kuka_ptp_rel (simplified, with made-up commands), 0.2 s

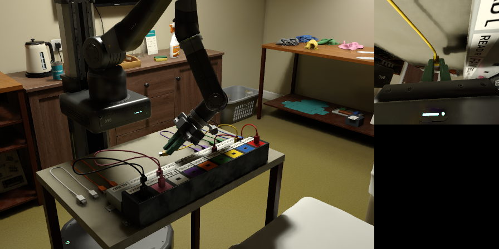R joints -12 63 88 144 -66 -44, 425 9 50, -33 -62 -71, 94 -22 -24, 12. Torso joints 543. Base. Camera 1253 -632 566, -70 61 -38, 66 75 0

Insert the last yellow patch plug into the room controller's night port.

PTP_REL {A1 -3.63, A2 -7.92, A3 5.89, A4 -7.60, A5 5.01, A6 7.47}
GRIP(0.0)
